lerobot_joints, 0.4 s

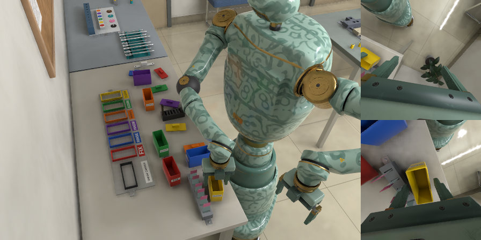R joints 69 -17 -90 67 97 -105 56, 370 159 64, 0 0 -100, -88 47 0, 64. L joints 48 104 -58 137 111 -85 61, 270 410 178, 1 -1 -100, 0 100 -1, 110. Torso joints 369. Base. Camera 822 631 1039, -37 -60 -71, -85 53 0
{"right_j1.pos": 69.2, "right_j2.pos": -16.7, "right_j3.pos": -90.2, "right_j4.pos": 66.9, "right_j5.pos": 97.1, "right_j6.pos": -105.3, "right_j7.pos": 55.9, "right_grip.pos": 59, "left_j1.pos": 47.8, "left_j2.pos": 104.0, "left_j3.pos": -58.4, "left_j4.pos": 136.8, "left_j5.pos": 110.6, "left_j6.pos": -84.9, "left_j7.pos": 61.4, "left_grip.pos": 100, "t1.pos": 368.8, "forward.pos": 0.0, "left.pos": 0.0, "turn_left.pos": 0.0}

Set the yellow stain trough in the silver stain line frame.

{"right_j1.pos": 68.7, "right_j2.pos": -17.0, "right_j3.pos": -90.4, "right_j4.pos": 66.1, "right_j5.pos": 96.4, "right_j6.pos": -104.8, "right_j7.pos": 55.2, "right_grip.pos": 32, "left_j1.pos": 47.8, "left_j2.pos": 104.0, "left_j3.pos": -58.5, "left_j4.pos": 136.8, "left_j5.pos": 110.6, "left_j6.pos": -84.9, "left_j7.pos": 61.4, "left_grip.pos": 100, "t1.pos": 368.8, "forward.pos": 0.0, "left.pos": -0.1, "turn_left.pos": 0.0}
